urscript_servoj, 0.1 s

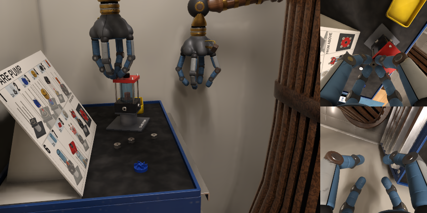R joints -3 -42 13 121 9 -79 18, 203 -332 104, 0 0 -100, 89 -45 0, 66, tips 0 -43 179, 42 0 179, 0 42 179, -42 0 179. L joints 3 34 -74 81 33 -91 138, 516 -162 189, -1 0 -100, -35 -94 0, 17, tips 0 18 178, 18 0 179, 0 -18 179, -18 0 178. Torso joints 844. Base. Camera 490 804 382, -11 -94 -31, -99 13 -2
servoj([-0.0463, -0.7396, 0.2298, 2.1058, 0.1560, -1.3822, 0.3135]) # right
rq_move(169) # right
set_thumb([0.000, -0.043, 0.179]) # right
set_index([0.042, 0.000, 0.179]) # right
set_middle([0.000, 0.042, 0.179]) # right
set_ring([-0.042, 0.000, 0.179]) # right
servoj([0.0536, 0.6010, -1.2896, 1.4060, 0.5844, -1.5933, 2.4062]) # left
rq_move(233) # left
set_thumb([0.000, 0.018, 0.178]) # left
set_index([0.018, 0.000, 0.179]) # left
set_middle([0.000, -0.018, 0.179]) # left
set_ring([-0.018, 0.000, 0.178]) # left
set_torso([0.844])
set_base([0.000, 0.000, 0.0000])

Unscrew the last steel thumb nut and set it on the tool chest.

servoj([-0.0464, -0.7390, 0.2295, 2.1061, 0.1555, -1.3832, 0.3141]) # right
set_index([0.043, 0.000, 0.179]) # right
set_middle([0.000, 0.043, 0.179]) # right
set_ring([-0.043, 0.000, 0.179]) # right
servoj([0.0854, 0.6616, -1.3915, 1.4223, 0.6530, -1.5585, 2.1000]) # left
rq_move(231) # left
set_thumb([0.000, 0.020, 0.178]) # left
set_index([0.020, 0.000, 0.179]) # left
set_middle([0.000, -0.019, 0.179]) # left
set_ring([-0.020, 0.000, 0.178]) # left
